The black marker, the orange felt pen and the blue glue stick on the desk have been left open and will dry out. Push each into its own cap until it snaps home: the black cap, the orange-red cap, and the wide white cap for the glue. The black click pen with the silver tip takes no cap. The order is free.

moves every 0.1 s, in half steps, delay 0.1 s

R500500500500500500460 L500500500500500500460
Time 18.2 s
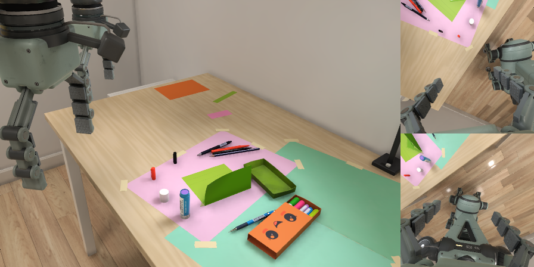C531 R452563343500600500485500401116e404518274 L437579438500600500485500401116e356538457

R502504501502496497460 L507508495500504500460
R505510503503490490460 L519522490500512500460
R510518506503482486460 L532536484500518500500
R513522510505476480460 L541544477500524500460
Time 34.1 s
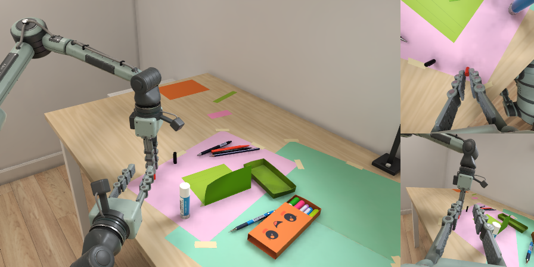C531 R463614401515500599599500485030e441616257 L465634440500600500485500401010e387558472

R504500530 L504422489
R505500535 L507416476
R505500540e508514539 L509418464
R507500541e507514541 L511426456
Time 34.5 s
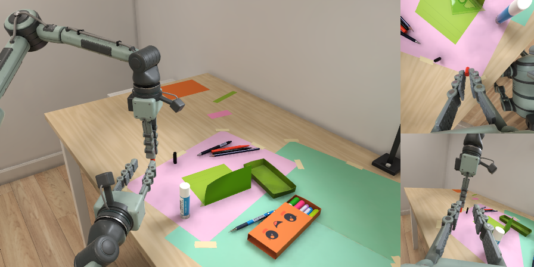C531 R465614408515500599599500485030e443617264 L466617436500600500485500401010e388551468

R506500538e506508538 L509440452
R506500533e506502533 L505458450
R503502527e504504525 L499478449
R503502518e502504520 L495492453
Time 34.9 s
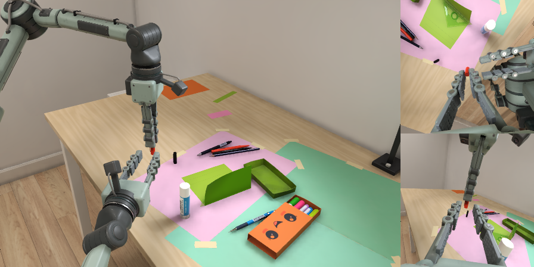C531 R466614416515500599599500485030e444618272 L467606425500600500485501401010e391542462

R501500510 L495498472
L499500490
hold
hold
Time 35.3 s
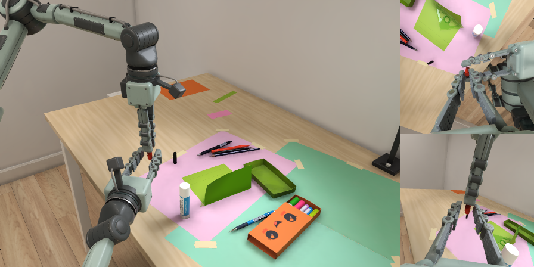C531 R466614418515500599599500485030e445619273 L467605420500600500485500401010e392541461

R500500500500500500470
hold
hold
hold
hold
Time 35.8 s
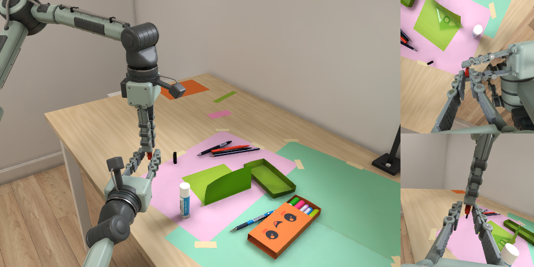C531 R466614418515500599599500485016e445619273 L467605420500600500485500401010e392541461

hold
L500500500500500500510
hold
hold
